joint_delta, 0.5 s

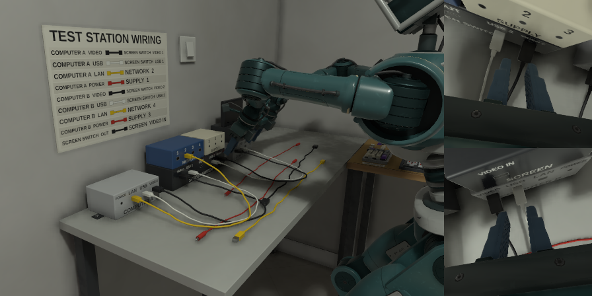R joints 96 35 -108 97 -117 65 -104, 579 -155 89, 51 -4 -86, -8 -100 0, 23. L joints 97 9 -111 81 -111 66 -91, 581 6 80, 50 3 -86, 13 -99 4, 19. Torso joints 325. Base. Camera -21 1003 420, 52 -81 -27, -84 -54 1

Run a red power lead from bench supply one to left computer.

R516564484542489587662496 L516477504524523628706499 B500500500
